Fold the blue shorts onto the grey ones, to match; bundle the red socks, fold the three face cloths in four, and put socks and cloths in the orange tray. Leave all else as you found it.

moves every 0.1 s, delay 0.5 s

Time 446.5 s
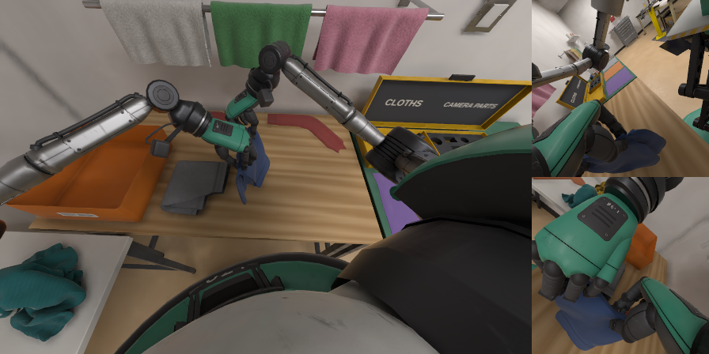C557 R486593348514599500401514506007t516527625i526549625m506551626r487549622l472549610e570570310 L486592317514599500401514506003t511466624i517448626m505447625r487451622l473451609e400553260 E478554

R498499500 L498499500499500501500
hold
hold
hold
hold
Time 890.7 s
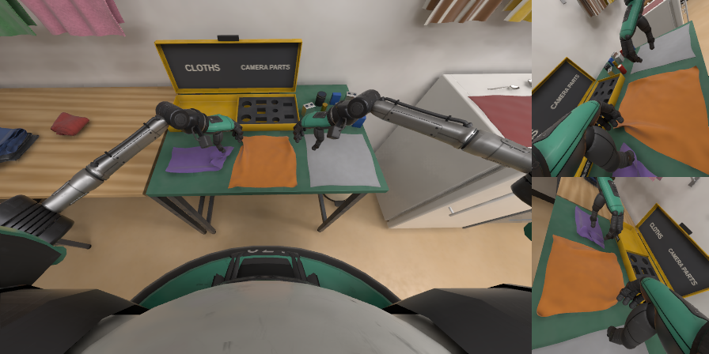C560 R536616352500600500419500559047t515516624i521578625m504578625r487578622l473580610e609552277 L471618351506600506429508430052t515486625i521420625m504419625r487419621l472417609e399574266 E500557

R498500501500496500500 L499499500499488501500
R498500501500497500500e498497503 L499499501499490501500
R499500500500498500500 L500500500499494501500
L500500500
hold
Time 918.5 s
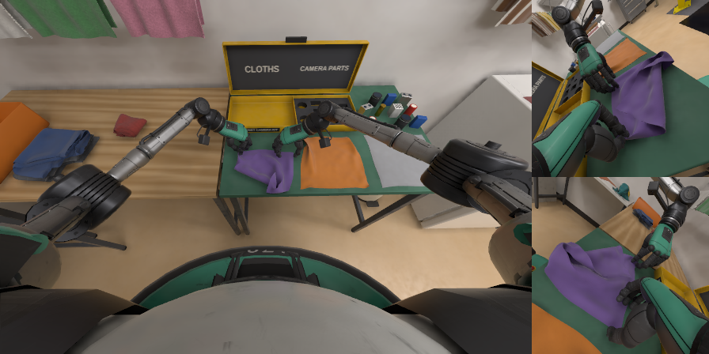C560 R522636355498600500400498506045t515515625i521574625m504577625r487574622l472577609e587564289 L478634357500600499401500489000t511459621i522453625m504444623r487453622l472451609e419575283 E500557

R496503500500500499500t500508499i500495500m500494499r500495500l500495500
R497503499t500507500i500495500m500495500r500495500l500495500
R497503499t500506500i500495500m500496500r500495500l500495500
R497504499t500505500i500496500m500496500r500495500l500495500
R497504500t500507500i500495500m500495500r500495500l500495500
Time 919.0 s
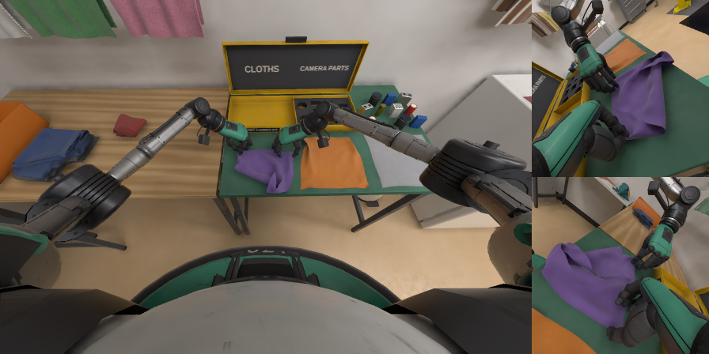C560 R521636355499600500400499506038t515517625i521567625m504572626r487567622l472569609e586564289 L478634357500600499401500489000t511459621i522453625m504444623r487453622l472451609e419575283 E500557

R496504500i500495500r500495500l500495500
R496504500t500509499i500495500m500496500r500495500l500495500
R496504499t500511499i500494500m500495500r500495500l500494500
R495504499i500494500r500495500l500494500
R496504499t500508499i500494499m500496500r500494500l500494500
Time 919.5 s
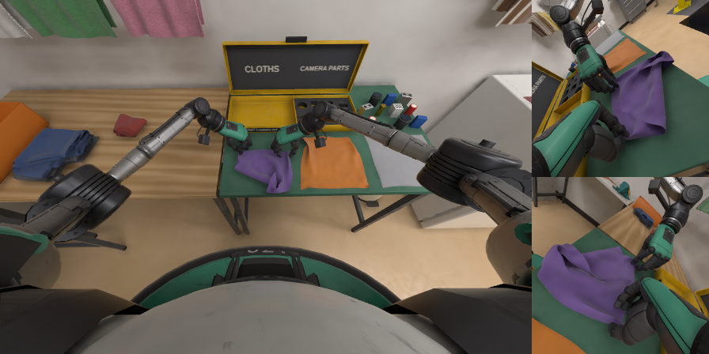C560 R519636355499600501400499507026t515521625i521560625m504565625r487560622l472562609e585564290 L478634357500600499401500489000t511459621i522453625m504444623r487453622l472451609e419575283 E500557

R497504499t500507499i500495499m500496500r500494500l501495500
R496504499t500508499i500496499m500496500
R496504500t500509499m500495500
Rt500511499m500495500
R497504499t500512498m500495500
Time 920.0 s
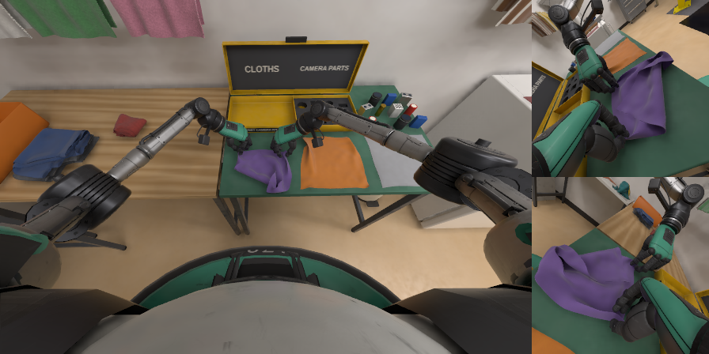C560 R517636356500600500400500507011t515529625i521551626m504558625r487552622l472553609e584564290 L478634357500600499401500489000t511459621i522453625m504444623r487453622l472451609e419575283 E500557

R497504499t500514498m500495500
Rt500514498m500496500
R498503499t501516496i499496498m500499499
Rt502527492i499490496m500497498
R498503500t504535486i498484493m500494496
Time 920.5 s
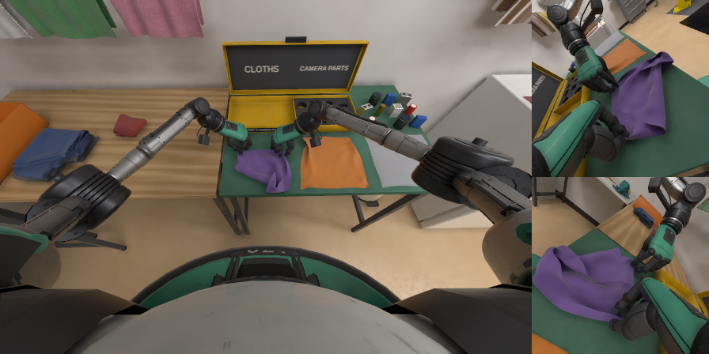C560 R516636356500600500400500507007t515528626i521548625m504551625r487547622l473549609e583564291 L478634357500600500401500489000t511459621i522453625m504444623r487453622l472451609e419575283 E500557

Rt504534485i498484492
Rm501494497
hold
hold
hold
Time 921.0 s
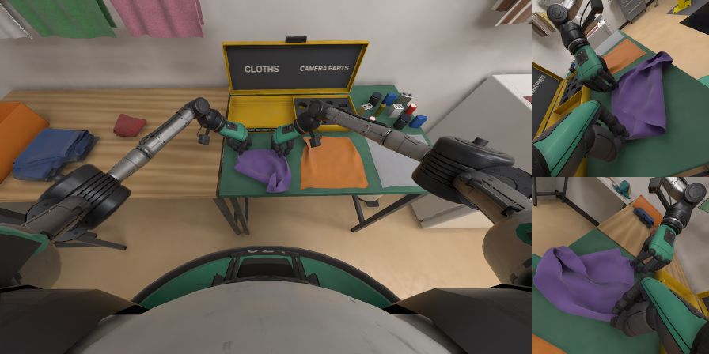C560 R516636355500600500400500506000t514535625i522548625m504547624r487547622l473549609e584564290 L478634357500600499401500489000t511459621i522453625m504444623r487453622l472451609e419575283 E500557

hold
R499497500 L500495499
R499492500499501500500 L500489498
R500487500 L500486497
R501484500500501500500 L500485497501501500500
R502482499 L500483496
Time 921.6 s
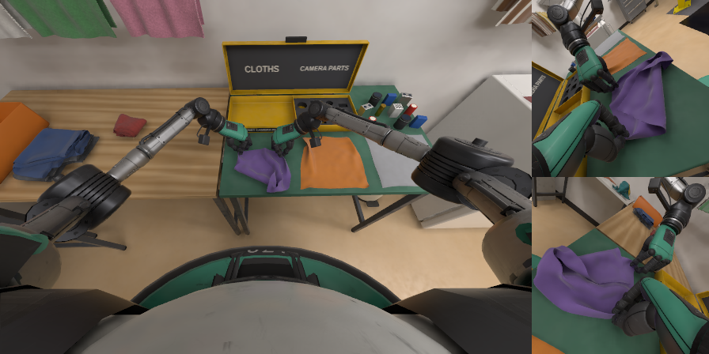C560 R516636356500600500400500506000t514536625i521548625m504547624r487547622l473549609e583564290 L478634357500600499401500489000t511459621i522453625m504444623r487453622l472451609e419575283 E500557

R502482498 L499482495501500500500
R502482496501500500500 L498482493
R501481493 L499482492502500500500
R501480490502500500500 L499481491
R501479489502500500500 L499481490502500500500
